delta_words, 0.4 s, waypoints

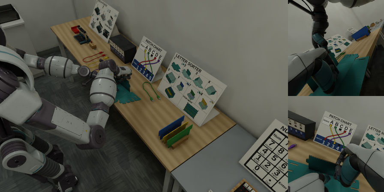R -139 968 1131, -5 98 18, 85 -6 53, 0, tips 23 54 130, 27 73 134, 9 56 79. L -199 1038 1116, 55 83 -6, -83 55 9, 0, tips 30 -54 100, 25 -64 155, 8 -55 93. Base. Camera 1052, 0 70 71, 100 0 0

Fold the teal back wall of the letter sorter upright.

R right 2 down 13 tipnear 1 tipleft 1 open 1t505516492i504482490m500499501 L right 1 up 14 tipleft 1t500500500i500500499m500500500 B500500500
